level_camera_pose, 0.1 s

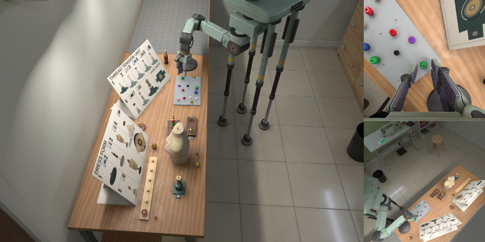R -23 1300 1575, -10 99 -11, -74 0 67, 32. Base. Camera 1360, -2 75 66, 100 2 0
R494825644490599489426500567032 B500500500

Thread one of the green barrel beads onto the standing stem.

R495827644
